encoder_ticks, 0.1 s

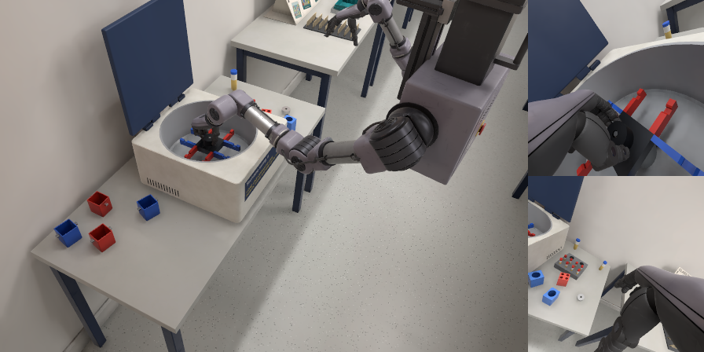R joints 32 41 122 44 -109 22, 504 -400 402, 0 0 -100, 100 0 0, 96, tips 15 -12 123, 26 105 124, 5 106 125, -16 106 122, -40 102 103. L joints 43 -11 59 -6 -66 -6, 701 147 158, -1 1 -100, -98 19 1, 33, tips 15 -21 124, 23 -70 125, 5 -69 125, -12 -43 55, -28 -40 51. Torso joints 448. Base. Camera -139 1009 1183, 40 -58 -71, -80 -60 4
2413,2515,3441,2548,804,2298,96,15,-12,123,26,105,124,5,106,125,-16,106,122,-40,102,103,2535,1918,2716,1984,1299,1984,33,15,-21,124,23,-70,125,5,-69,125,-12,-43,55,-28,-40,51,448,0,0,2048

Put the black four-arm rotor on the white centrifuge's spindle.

2415,2513,3440,2545,803,2296,96,15,-12,123,26,105,124,5,106,125,-16,106,122,-40,102,103,2537,1919,2707,1984,1306,1985,18,21,-68,103,21,-44,116,5,-46,115,-12,-43,55,-28,-40,51,448,0,0,2048
